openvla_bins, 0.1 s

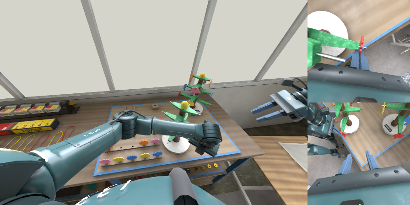R 459 56 452, -56 53 64, 27 -62 74, 42. L 228 235 517, 15 61 78, 80 39 -46, 3. Base. Camera 617, 0 -77 -64

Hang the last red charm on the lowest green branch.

128 128 128 128 128 128 98 128 128 128 128 128 128 38 128 128 128
